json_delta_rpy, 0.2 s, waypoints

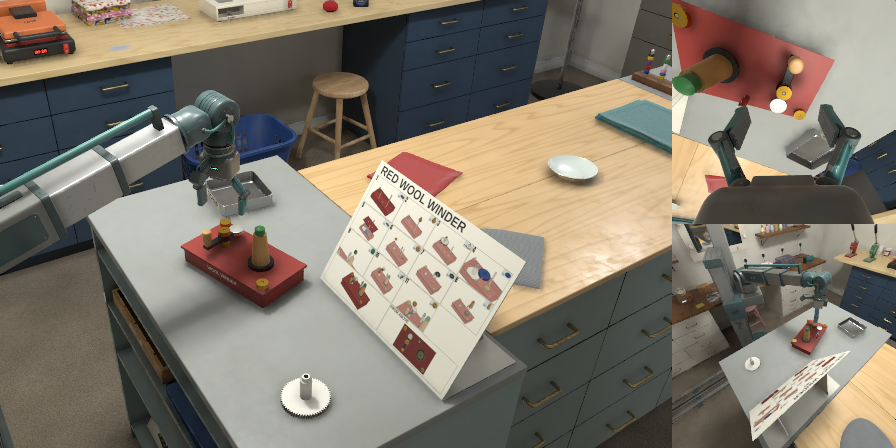R 402 -583 150, 0 1 -100, 53 85 1, 85. Base. Camera -911 -515 986, 80 -20 -56, -22 -98 4

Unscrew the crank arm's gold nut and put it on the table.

{"arm": {"position": {"x": 0.0, "y": 0.0, "z": -40.0}, "grip": 0.36}}
